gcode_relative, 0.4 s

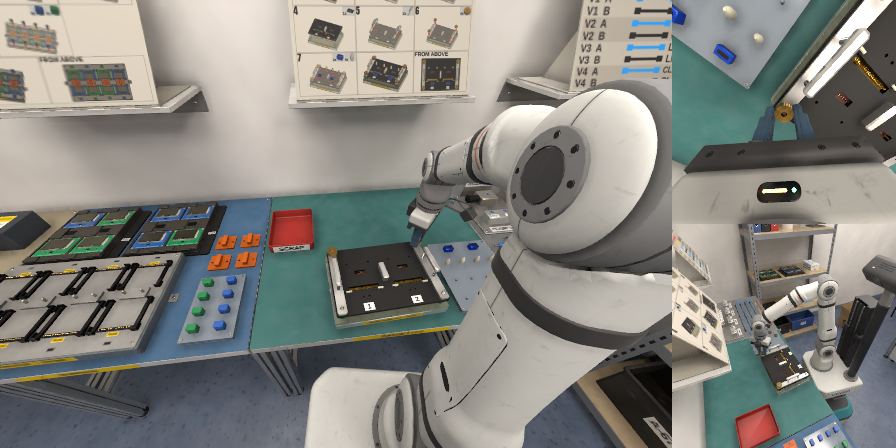R 454 -50 84, 1 -1 -100, -82 57 -1, 26. Base. Camera 6 155 549, 73 4 -68, 6 -100 0

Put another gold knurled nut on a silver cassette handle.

G91 G1 X0.4 Y-0.6 Z-0.6 A0.1 B0.3 C0.6 S41.4
